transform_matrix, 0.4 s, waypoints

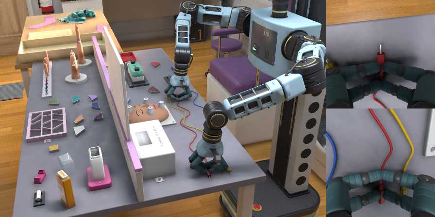R 465 -98 792, 11 1 -99, 99 -11 11, 0, tips 19 -4 109, 19 7 109, -19 10 107, -19 -8 106. L 544 420 792, 10 -4 -99, 98 -15 11, 2, tips 19 10 107, 19 -8 105, -19 -5 108, -19 5 109. Base. Camera 935 1321 1561, -24 -85 -47, -96 29 -4
right matrix: 0.109 0.988 0.112 0.465 0.994 -0.111 0.010 -0.098 0.023 0.110 -0.994 0.792; gripper: 0.000; thumb: 0.019 -0.004 0.109; index: 0.019 0.007 0.109; middle: -0.019 0.010 0.107; ring: -0.019 -0.008 0.106
left matrix: 0.153 0.983 0.104 0.544 0.988 -0.149 -0.038 0.420 -0.021 0.108 -0.994 0.792; gripper: 0.002; thumb: 0.019 0.010 0.107; index: 0.019 -0.008 0.105; middle: -0.019 -0.005 0.108; ring: -0.019 0.005 0.109
base: 0.000 0.000 0.000

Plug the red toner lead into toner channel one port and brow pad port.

right matrix: 0.097 0.984 0.149 0.476 0.982 -0.119 0.148 -0.095 0.164 0.132 -0.978 0.860; thumb: 0.019 0.012 0.093; index: 0.019 -0.017 0.082; middle: -0.019 -0.010 0.087; ring: -0.019 0.010 0.088
left matrix: 0.248 0.961 0.123 0.542 0.969 -0.245 -0.042 0.418 -0.010 0.129 -0.992 0.838; gripper: 0.000; thumb: 0.019 -0.003 0.095; index: 0.019 0.010 0.088; middle: -0.019 0.017 0.084; ring: -0.019 -0.017 0.085
